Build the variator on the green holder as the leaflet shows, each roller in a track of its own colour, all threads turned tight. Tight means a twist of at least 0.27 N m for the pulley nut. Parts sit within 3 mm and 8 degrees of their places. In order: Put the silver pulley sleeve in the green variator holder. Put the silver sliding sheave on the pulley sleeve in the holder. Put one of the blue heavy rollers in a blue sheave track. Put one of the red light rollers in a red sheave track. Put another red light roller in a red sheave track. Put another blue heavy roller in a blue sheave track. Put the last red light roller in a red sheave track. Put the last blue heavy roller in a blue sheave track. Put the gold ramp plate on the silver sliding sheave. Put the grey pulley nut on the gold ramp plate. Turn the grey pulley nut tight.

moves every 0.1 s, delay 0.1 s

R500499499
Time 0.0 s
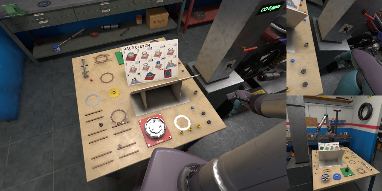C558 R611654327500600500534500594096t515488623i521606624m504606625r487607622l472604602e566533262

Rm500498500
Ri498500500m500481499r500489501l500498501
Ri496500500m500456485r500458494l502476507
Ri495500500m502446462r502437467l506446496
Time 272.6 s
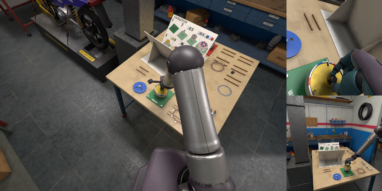C558 R535704390499600499513501599003t506535623i517559624m507545563r490543556l478541551e532575319

R504500498500542499500
R503499498500542499500
R503499498500542499500t521539478
R502498497500541499500
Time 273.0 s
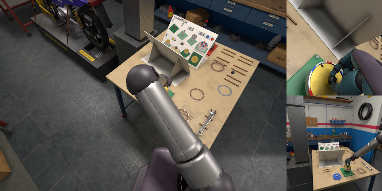C558 R536704390499600500549501587003t505534623i517558624m507545563r490543556l478541551e503585311

R502498497500534499500t523540478i506467481
R502498496500526498500
R502498496500520499500t525540477
R502498496500517499500
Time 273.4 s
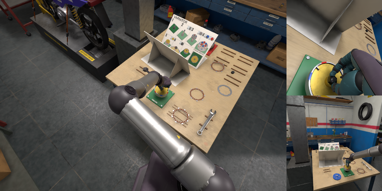C558 R536704390499600500579500562002t503535622i518557624m507545563r490543556l478541551e487601303

R502498496499516499500
R502498496499516499500
R502498496499516500500
R502498496499515500500
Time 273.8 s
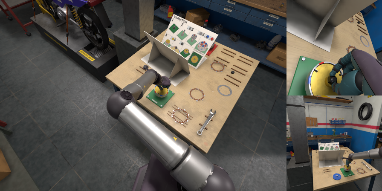C558 R536704390500600501587500549001t503535622i518558624m507545563r490543556l478541551e484607301

R501499498500498500500
hold
hold
hold
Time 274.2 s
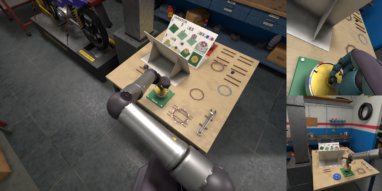C558 R535704390500600501588499548001t502535622i518558624m507545563r490543556l478541551e484609302

hold
Rt519532486i503473486
Rt508511498i500491497
Rt500499500i500501500
Rt501497500i500503500
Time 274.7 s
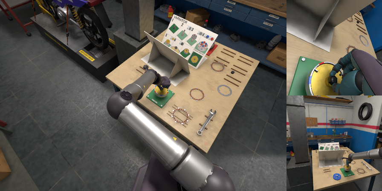C558 R535704390500600501587499549002t502535622i518558624m507545563r490543556l478541551e484608302

Rt501495500i500505500
R501499498t508489501i498511500m500499505r500498504l500500503
Rt511490502i498512501m500499506r500499503l500499503
Rt509495502i497507501m500500506r500498506l501498506
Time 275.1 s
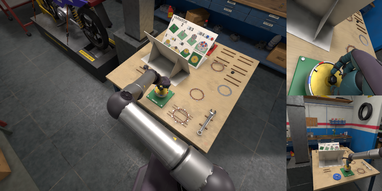C558 R536704390500600501587500548015t506526623i517568625m507544566r490542558l478541553e484608302

Rt506493501i499507500m500500506r500499504
R501496499t503491501i499507500m500500505r500500504l500500503
R501492499r500500502l500500502
R501484498t501496500r500500502
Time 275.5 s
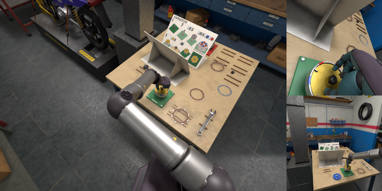C558 R536703390500600500588500548030t514516624i515578625m507544573r490541563l478540558e484608302

R500475498m500500501r500500502
R500465498l501500501
R500457499r500499501
R501453499
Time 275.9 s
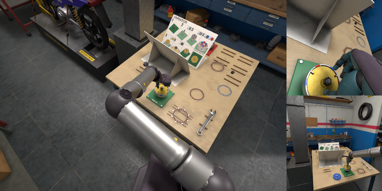C558 R535696390500600501587500548032t515514624i515579625m507544574r490541565l479539559e484604301

R501455499
R501463499
R501473499
R501483499
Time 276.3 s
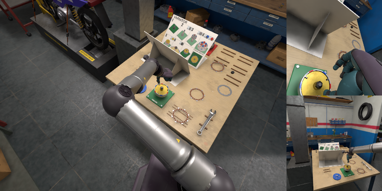C558 R535684390500600501588500548032t515514624i515579625m507544574r490540566l479539559e484595299

hold
hold
hold
hold
